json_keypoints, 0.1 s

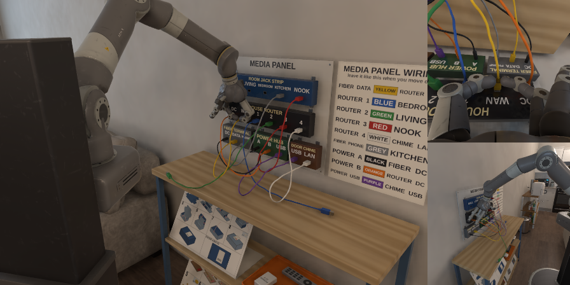R 736 -251 225, 31 -14 -94, 50 87 4, 8, tips 0 -18 158, 30 123 159, 0 14 161, -30 126 155. Base. Camera -561 -465 582, 92 23 -33, 23 -97 -3
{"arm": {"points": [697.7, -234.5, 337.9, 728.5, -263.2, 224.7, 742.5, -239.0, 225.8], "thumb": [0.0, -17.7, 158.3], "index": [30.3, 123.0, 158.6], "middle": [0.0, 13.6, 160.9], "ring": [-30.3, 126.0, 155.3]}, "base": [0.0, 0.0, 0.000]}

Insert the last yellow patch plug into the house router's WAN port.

{"arm": {"points": [699.4, -235.3, 338.3, 732.4, -260.6, 225.3, 742.5, -243.3, 226.1], "thumb": [0.0, -9.2, 153.5], "index": [30.3, 125.9, 155.7], "middle": [0.0, 0.2, 153.6], "ring": [-30.3, 126.3, 155.1]}, "base": [0.1, 0.0, 0.000]}
